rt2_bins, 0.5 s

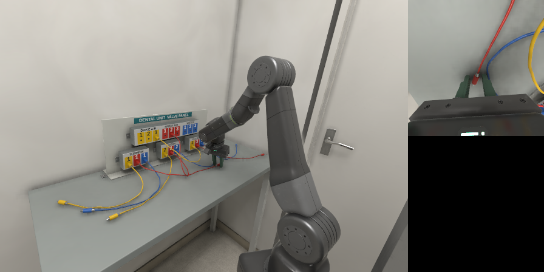R 573 92 865, 23 -21 -95, 67 74 0, 27. Base. Camera -253 387 1298, 92 -23 -31, -22 -97 8

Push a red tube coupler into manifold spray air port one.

0 128 128 128 128 128 128 254 128 128 128
